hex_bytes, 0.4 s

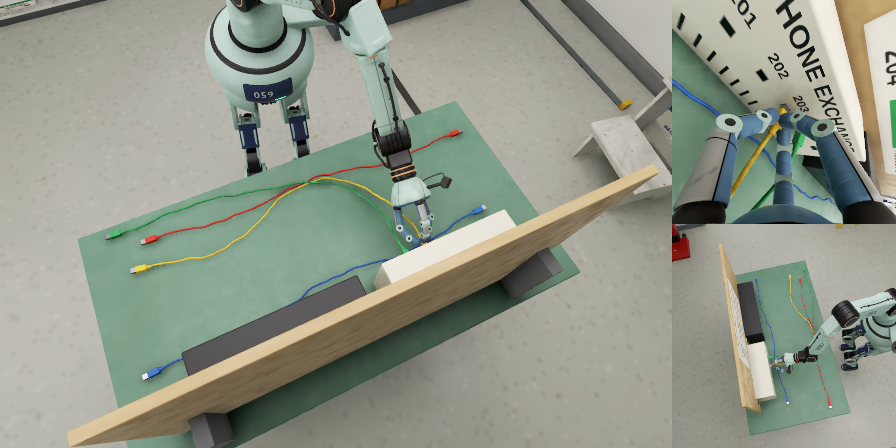R 250 931 395, 32 45 -83, -72 -46 -53, 4, tips 0 -14 146, 2 1 144, -12 7 146. Base. Camera 1018, 4 91 42, 100 -4 0

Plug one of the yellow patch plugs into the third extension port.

82880986B800800800EE180084C7C07BF7E37C484E7BF7A6800800800
